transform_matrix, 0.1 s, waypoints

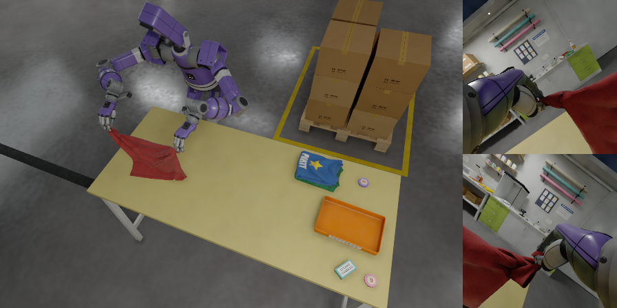R 651 -150 294, 47 7 -88, 87 13 48, 0, tips 18 45 122, 21 59 126, 4 54 124, -12 50 122. L 647 260 294, 47 -6 -88, -87 11 -48, 1, tips 15 -44 122, 22 -61 126, 4 -59 126, -12 -52 122. Base. Camera 1356 882 1432, -54 -26 -80, -37 93 -5
right matrix: -0.145 0.870 0.472 0.651 0.989 0.130 0.065 -0.150 -0.005 0.476 -0.879 0.294; gripper: 0.000; thumb: 0.018 0.045 0.122; index: 0.021 0.059 0.126; middle: 0.004 0.054 0.124; ring: -0.012 0.050 0.122
left matrix: -0.127 -0.871 0.474 0.647 -0.992 0.112 -0.059 0.260 -0.002 -0.478 -0.878 0.294; gripper: 0.001; thumb: 0.015 -0.044 0.122; index: 0.022 -0.061 0.126; middle: 0.004 -0.059 0.126; ring: -0.012 -0.052 0.122
base: 0.000 0.000 0.000

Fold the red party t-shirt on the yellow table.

right matrix: -0.148 0.859 0.490 0.610 0.989 0.130 0.072 -0.150 -0.002 0.495 -0.869 0.257; thumb: 0.019 0.068 0.110; index: 0.020 0.038 0.117; middle: 0.005 0.049 0.121
left matrix: -0.131 -0.866 0.482 0.608 -0.991 0.115 -0.062 0.260 -0.001 -0.486 -0.874 0.258; gripper: 0.000; thumb: 0.019 -0.069 0.109; index: 0.020 -0.039 0.117; middle: 0.004 -0.050 0.121
